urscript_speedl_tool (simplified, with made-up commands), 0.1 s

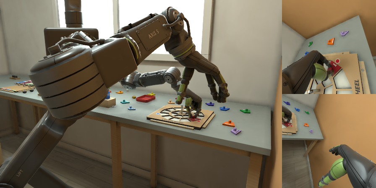R 161 150 570, 1 100 1, 97 -1 25, 96, tips 15 -12 123, 21 106 124, 4 106 125, -13 107 122, -28 104 102. L 253 341 974, 1 100 -1, -100 0 -3, 1, tips 16 -36 125, 16 -59 125, 7 -45 63, -10 -43 56, -22 -41 51. Base. Camera 372, 0 23 97, 100 0 0

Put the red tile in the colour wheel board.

right: speedl(in_tool([0.000, 0.000, 0.000, 0.00, 0.00, 0.00]), a=5)
right: rq_move(0)
right: set_thumb([0.000, 0.000, 0.000])
right: set_index([0.000, 0.000, 0.000])
right: set_middle([0.000, 0.000, 0.000])
right: set_ring([0.000, 0.000, 0.000])
right: set_little([0.000, 0.000, 0.000])
left: speedl(in_tool([0.000, 0.000, 0.000, 0.00, 0.00, 0.00]), a=5)
left: rq_move(248)
left: set_thumb([-0.001, 0.012, 0.001])
left: set_index([-0.002, -0.032, 0.001])
left: set_middle([0.000, 0.000, 0.000])
left: set_ring([0.000, 0.000, 0.000])
left: set_little([0.000, 0.000, 0.000])
set_base([0.000, 0.000, 0.00])
